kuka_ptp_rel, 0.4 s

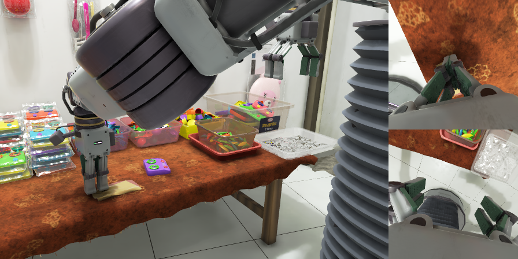R joints 74 28 -78 103 77 -97 73, 506 -21 630, 0 0 -100, 0 -100 0, 112. L joints 41 38 -40 56 52 -80 102, 646 445 385, 0 0 -100, 99 11 0, 0. Torso joints 32. Camera -24 567 724, 83 -48 -30, -50 -87 1

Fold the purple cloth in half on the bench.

L: PTP_REL {A1 0.08, A2 1.11, A3 0.63, A4 2.79, A5 0.25, A6 -2.14, A7 1.03}
L: GRIP(0.4)
